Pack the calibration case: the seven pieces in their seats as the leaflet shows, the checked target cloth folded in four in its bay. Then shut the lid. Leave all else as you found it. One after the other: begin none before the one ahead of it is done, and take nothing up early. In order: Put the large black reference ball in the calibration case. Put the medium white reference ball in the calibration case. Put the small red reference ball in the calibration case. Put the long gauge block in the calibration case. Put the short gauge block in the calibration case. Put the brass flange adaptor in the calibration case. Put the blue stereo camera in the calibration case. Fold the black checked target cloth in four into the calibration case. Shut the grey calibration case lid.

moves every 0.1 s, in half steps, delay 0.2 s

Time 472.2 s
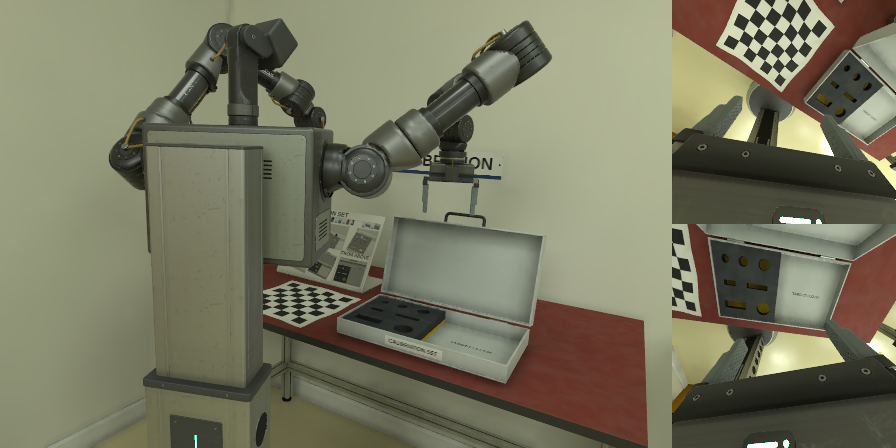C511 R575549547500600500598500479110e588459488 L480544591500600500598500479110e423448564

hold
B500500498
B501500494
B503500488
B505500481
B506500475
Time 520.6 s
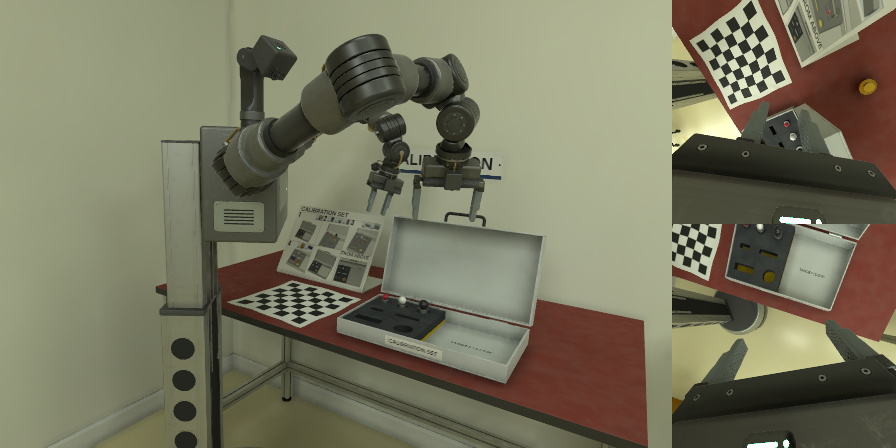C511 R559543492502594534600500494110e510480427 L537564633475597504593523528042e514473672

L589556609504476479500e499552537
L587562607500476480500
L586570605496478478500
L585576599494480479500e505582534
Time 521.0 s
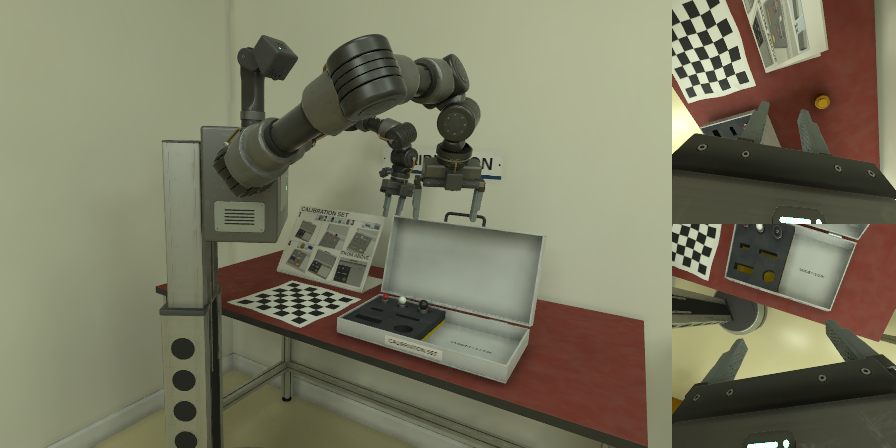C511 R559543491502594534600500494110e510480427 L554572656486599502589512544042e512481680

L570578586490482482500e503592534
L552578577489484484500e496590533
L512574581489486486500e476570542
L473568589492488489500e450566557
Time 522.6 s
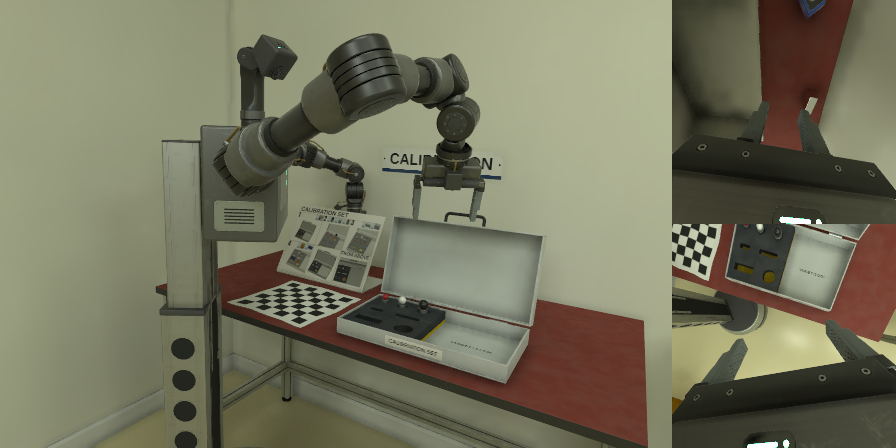C511 R559543492502594534600500494110e510480427 L521611727504599491570504572042e465519715

L397518567505492503500
L400518563505494503500
L404518560505494503500
L410518559505492503500
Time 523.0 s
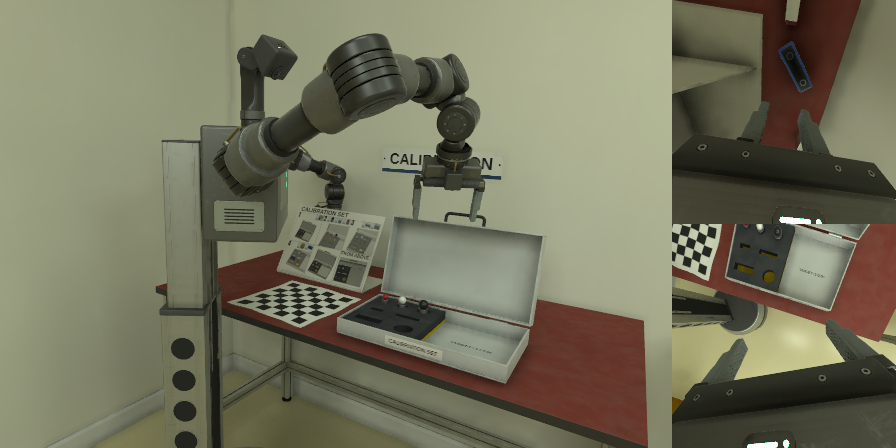C511 R559543492502594534600500494110e510480427 L499615742502600493566504575042e451522716

L417520553507492503500
L425520545507492503500
L443518534506494501500
L462514522506494499500
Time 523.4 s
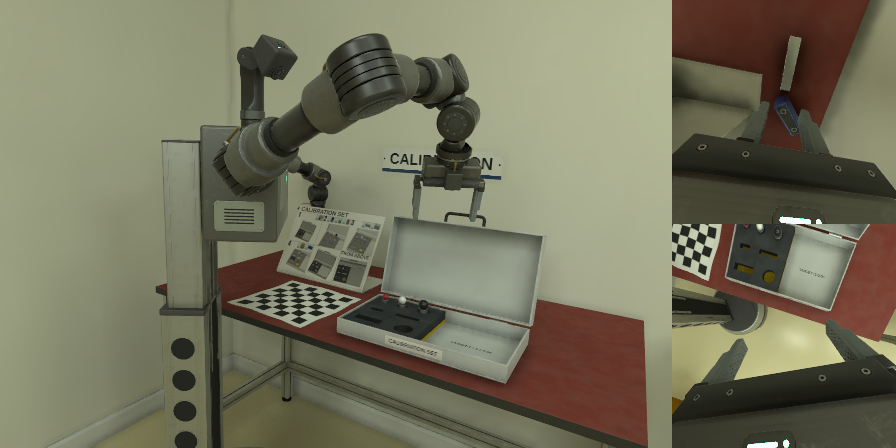C511 R559543492502594534600500494110e510480427 L480619754500600496562503579042e442523716

L482508510
hold
hold
hold
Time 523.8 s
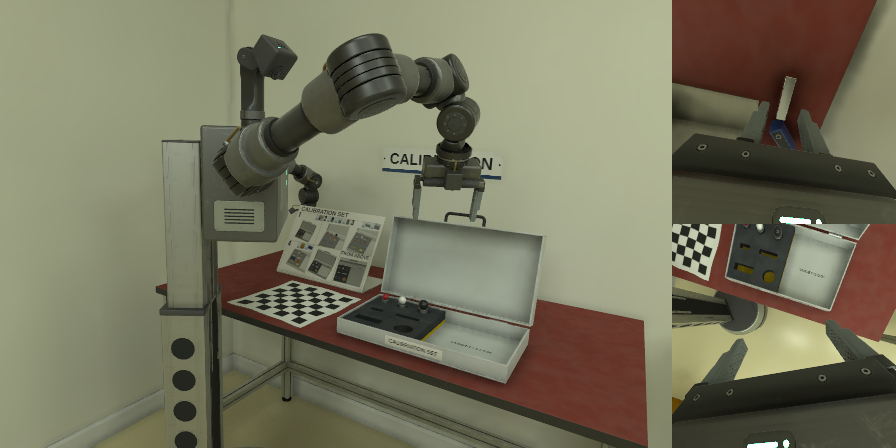C511 R559543492502594534600500494110e510480427 L472622759500600500558500581042e438524716

hold
hold
L500510502
L500524502
L500542502e529496504
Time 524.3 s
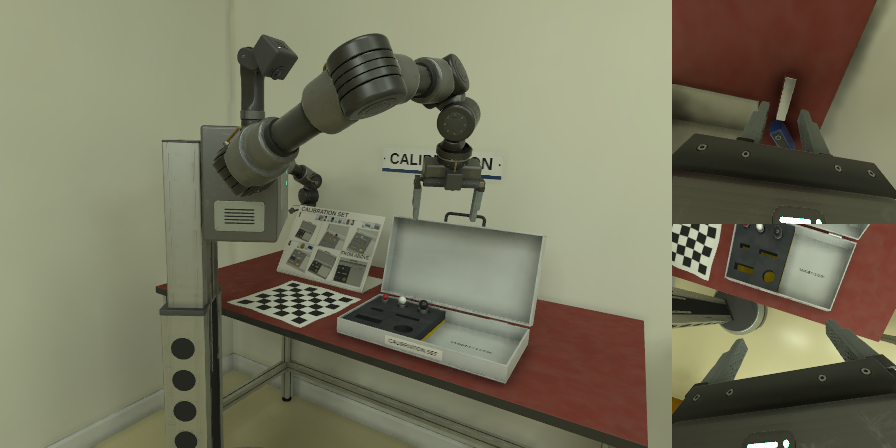C511 R559543492502594534600500494110e510480427 L472622759500600500558500581042e438524716

L500552502e537498503
L500548500
L500534500
L500518500
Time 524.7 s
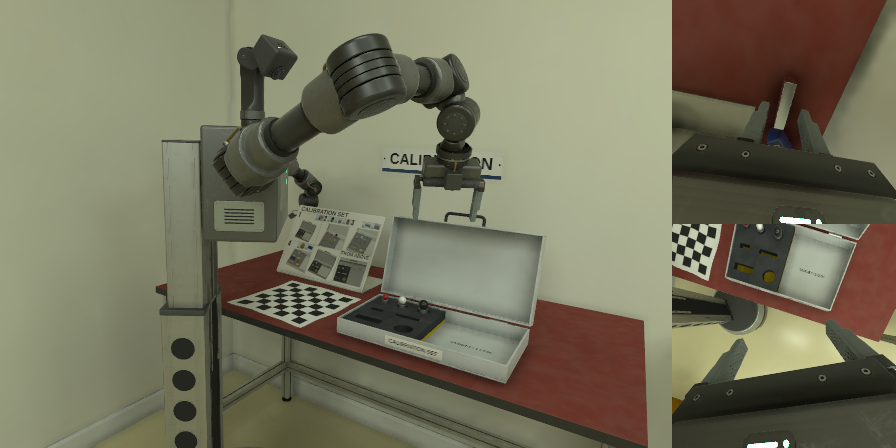C511 R559543492502594534600500494110e510480427 L472629759500600500559500581042e444523716

hold
L500500500
L500500500500500500466
hold
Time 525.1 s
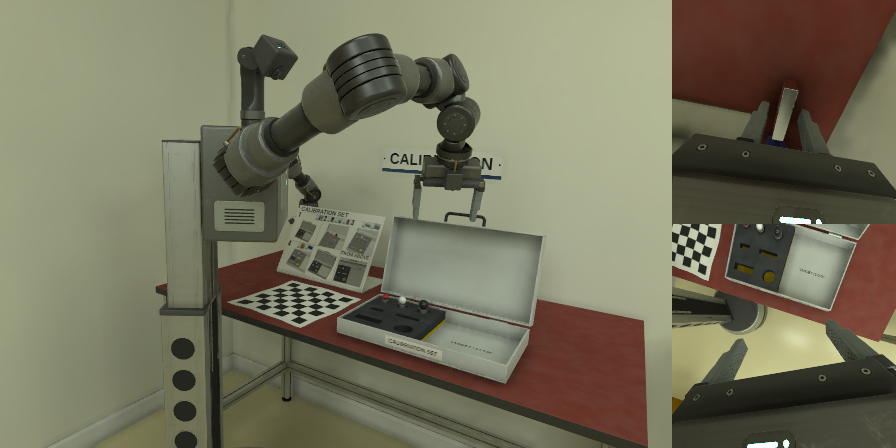C511 R559543492502594534600500494110e510480427 L472634759500600500558500581042e447524716

hold
hold
hold
hold
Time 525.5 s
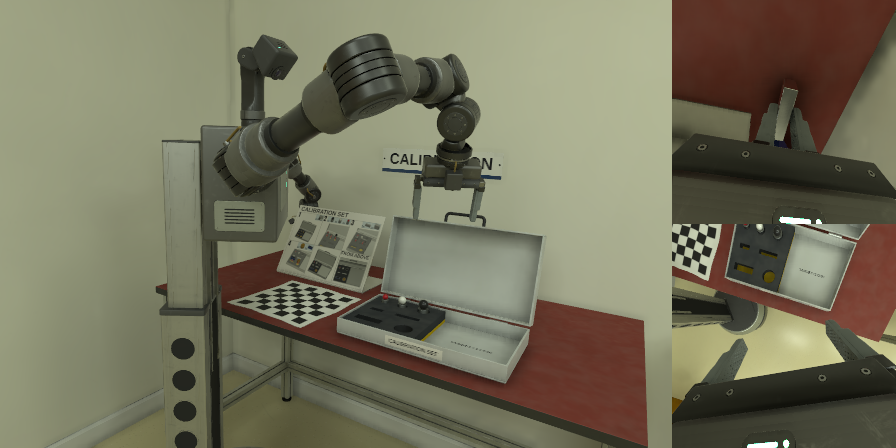C511 R559543492502594534600500494110e510480427 L472634759500600499559500581016e447524716

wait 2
L498488500
L498470502
L506440501500498498500
L520414496499496496500
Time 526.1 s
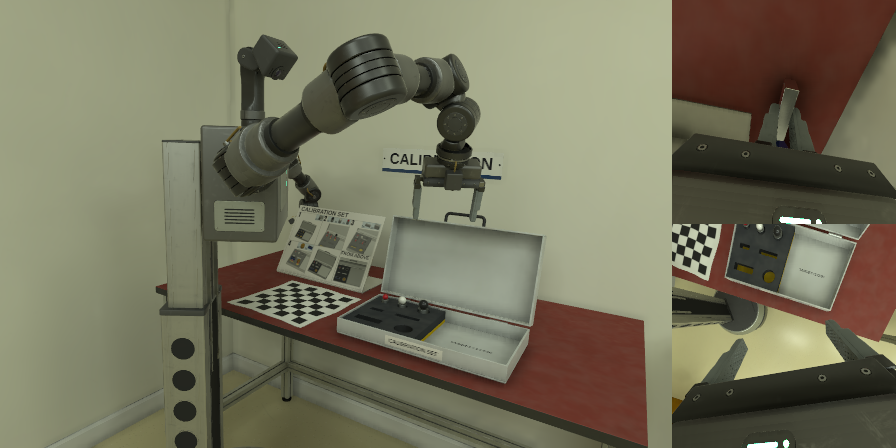C511 R559543492502594534600500494110e510480427 L472634759500600499558500581016e447524716

L542402484496492493500
L562402471494488489500
L584410459493484485500
L598422450493482483500
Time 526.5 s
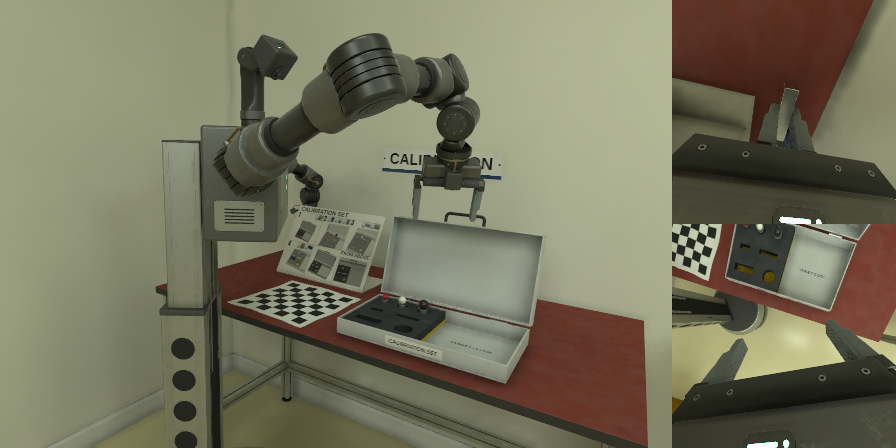C511 R559543492502594534600500494110e510480427 L477617758504600498555499583016e439521716

L613434441490480482500
L620440435488480482500
L621446431486478482500
L621448429486476482500
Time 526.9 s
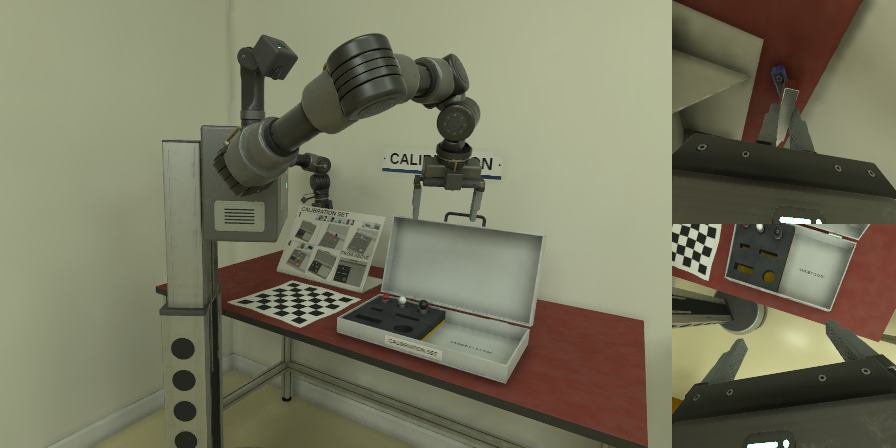C511 R559543492502594534600500494110e510480427 L494603749514599495545498589016e439520716

L619446423485472485500
L613440421483470487500
L608434415482466491500
L599430413480462494500
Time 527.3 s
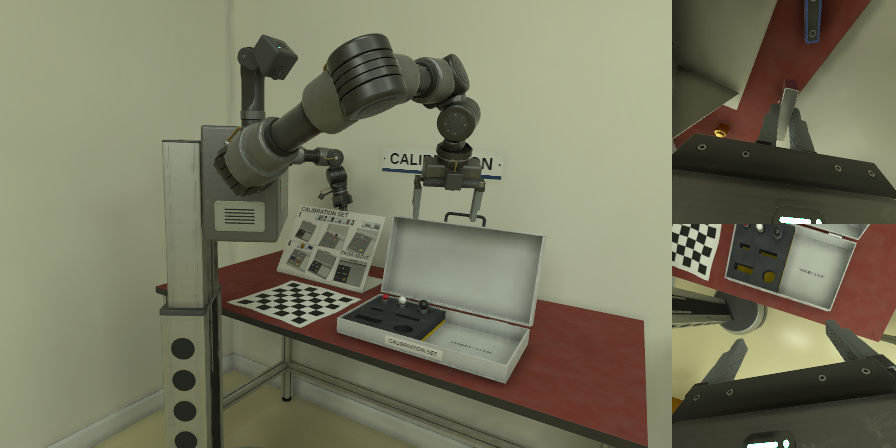C511 R559543492502594534600500494110e510480427 L518593735527596489529503596016e446519716

L590426411479456498500
L580422409478452502500
L566420409479452506500
Re500500500 L553422410479452508500e561470488
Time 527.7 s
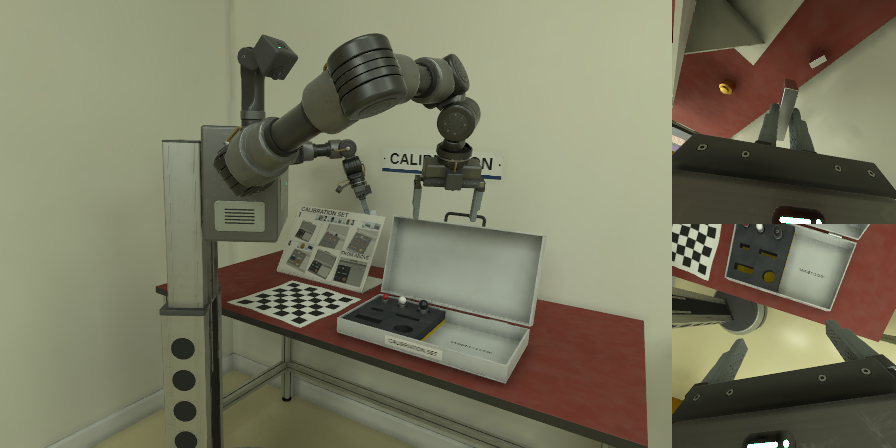C511 R559543492502594534600500494110e510480427 L539580718534593485503515599016e456518716

L543426408480448512500e556450485
L535426401479444516500e557434480
L523432391480442520500e555430477
L512442384482442522500e553426471
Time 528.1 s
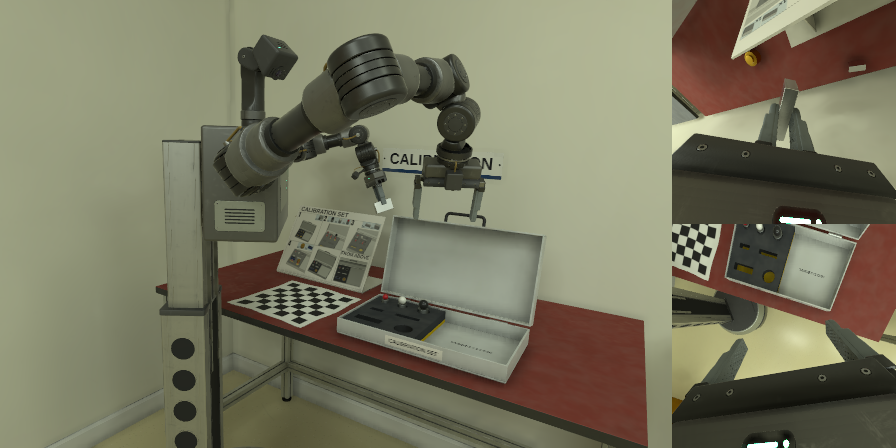C511 R559543492502594534600500494110e510480427 L551565700534593483469528591016e468512714

L500452378484440524500e550420466
L489464374485440525500e547412458
L476476368487440529500e547406450
L463486367492442530500e552416443
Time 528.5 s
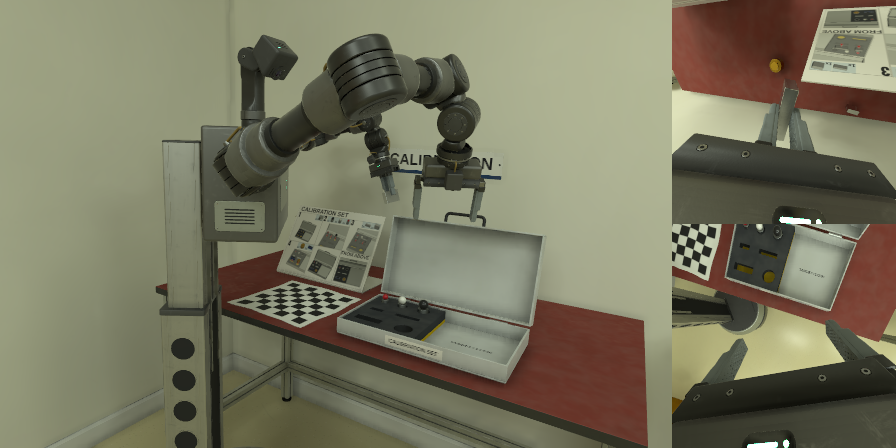C511 R559543492502594534600500494110e510480427 L554553677527595484432530566016e479497708

L459498365494442530500e561438439
L456510362496442529500e571456435
L461522363498442529500e582468429
L468536362499442527500e591480417
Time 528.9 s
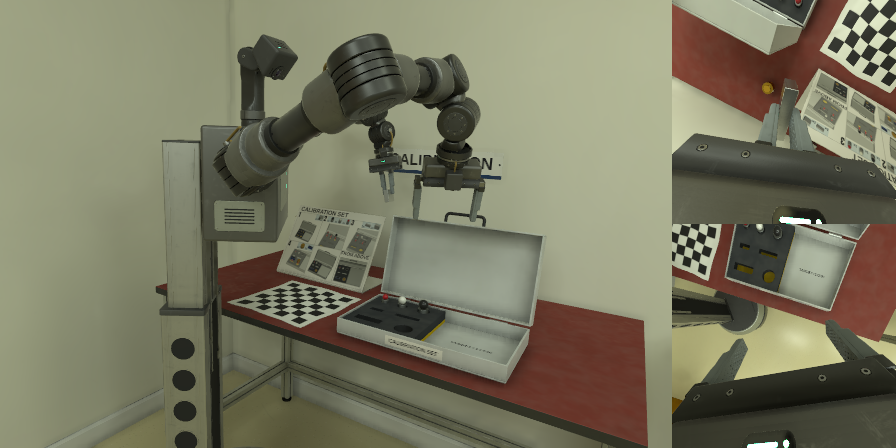C511 R559543492502594534600500494110e510480427 L548550650514598487406517531016e490480697

L479550365500444522500e598496407
L490564367504444520500e602512400
L502574375505446515500e603528394
L513584383504450511500e597544393
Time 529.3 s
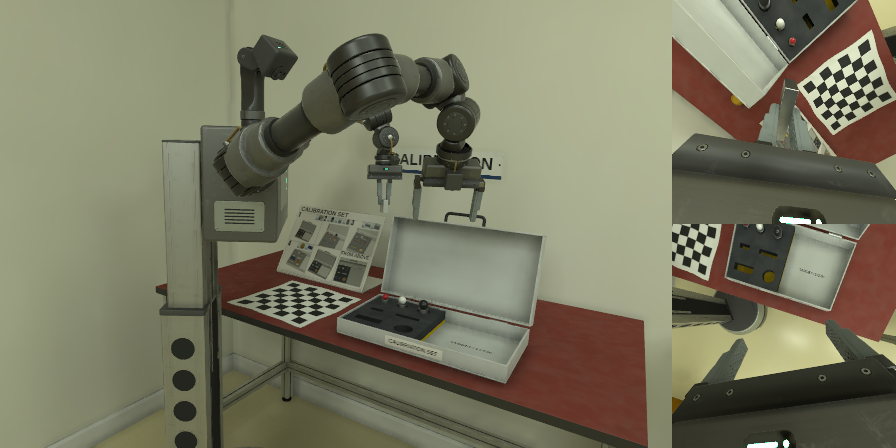C511 R559543492502594534600500494110e510480427 L541557623501600491400500491016e508475681

L521594392504452507500e588558391
L530600402505456503500e577570395
L533602410504458501500e568586399
L534600414504462499500
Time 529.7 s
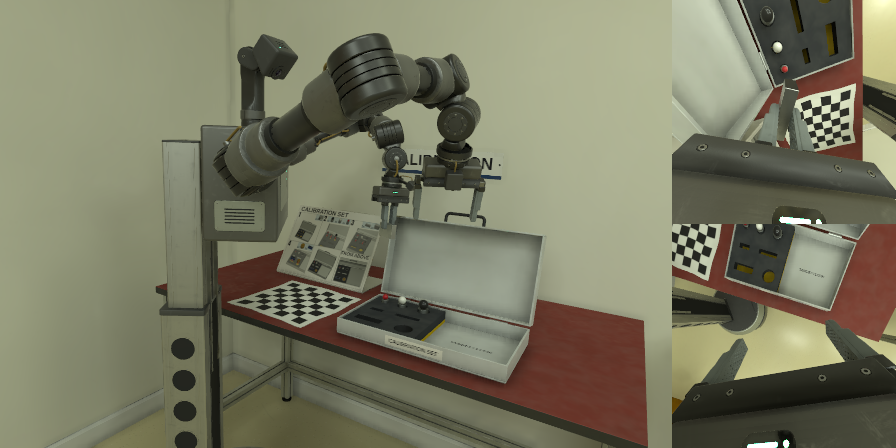C511 R559543491502594534600500494110e510480427 L543574600495600494410493456016e527483658

L531598418504464497500
L528592425504468497500
L523586432504470497500
L520580439502474498500
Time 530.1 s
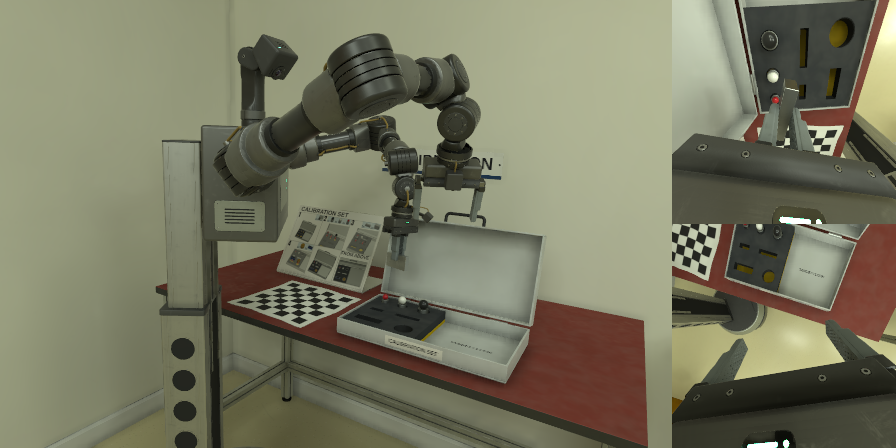C511 R559543492502594534600500494110e510480427 L550594583496600497426495433016e539499639

L515574444501478496500
L513568451501484496500e504554440
L508556460501488496500e500544449
L504542469499492496500e501532465
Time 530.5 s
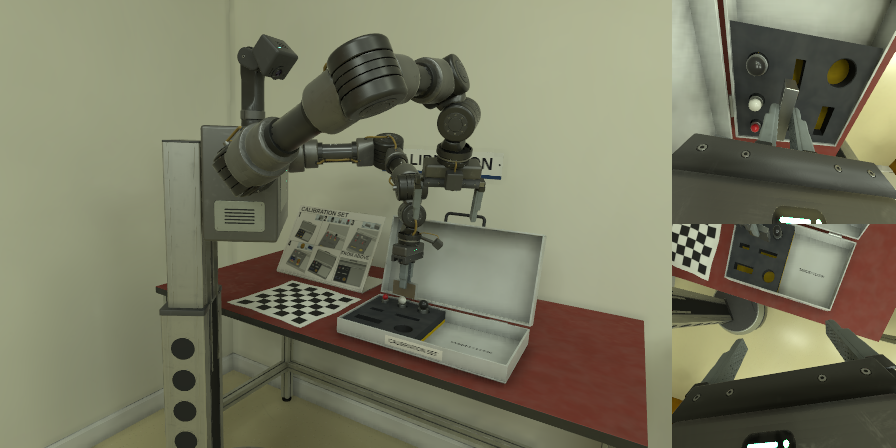C511 R559543491502594534600500494110e510480427 L555612569498600500440499420016e543515620

L500524482
L498510492500498498500
hold
L498498500500500500500
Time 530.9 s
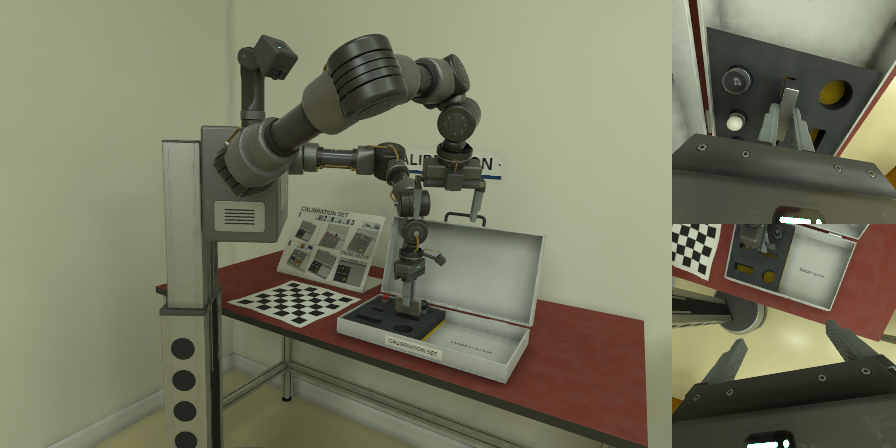C511 R559543491502594534600500494110e510480427 L556620564500600500444500417016e543520615

hold
hold
L500496500
hold
hold
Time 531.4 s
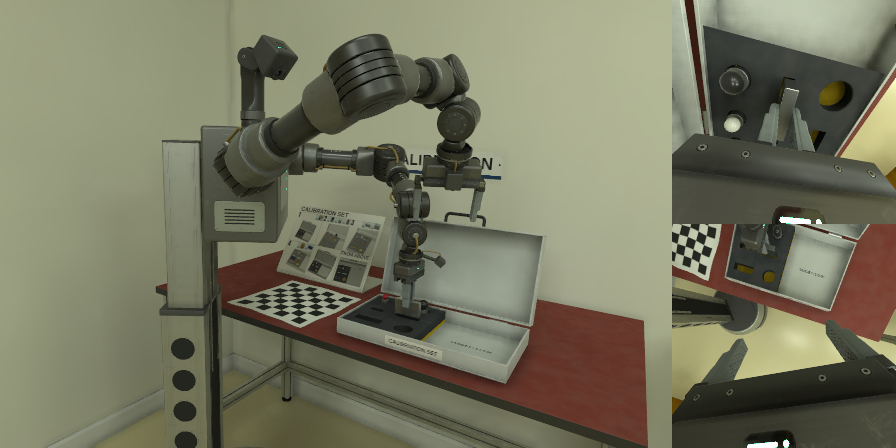C511 R559543491502594534600500494110e510480427 L556621564500600500444500417016e542520615

hold
L500502502
L500508502
L500512502
L500512502
L500510500
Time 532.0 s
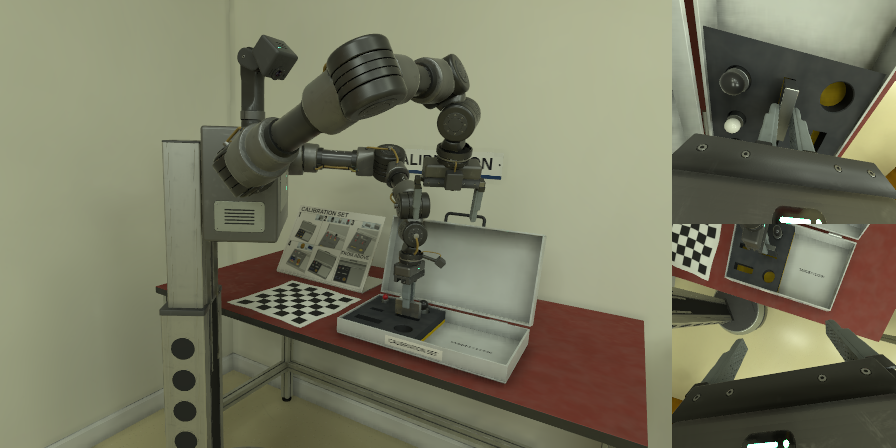C511 R559543491502594534600500494110e510480427 L556622564500600500444500417016e542522615

L500508500500498500500
L500508500
hold
hold
